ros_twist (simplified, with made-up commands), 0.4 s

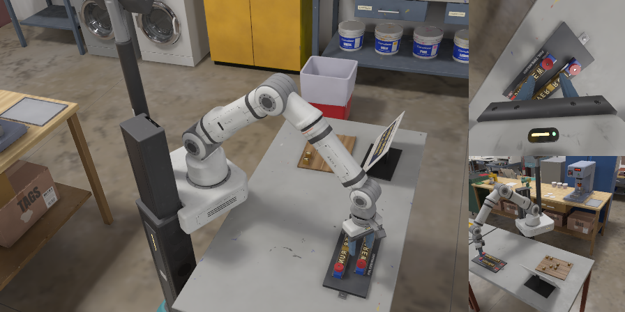R 231 -566 100, 0 -1 -100, -97 23 0, 51. Base. Camera -589 -1168 1244, 44 66 -61, 79 -60 -9

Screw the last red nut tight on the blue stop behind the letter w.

twist: {linear: {x: 0.062, y: 0.131, z: 0.182}, angular: {x: 0.01, y: 0.01, z: -0.05}}
gripper: {position: 0.104}
cmd_vel: {linear: {x: 0.000, y: 0.000}, angular: {z: 0.000}}
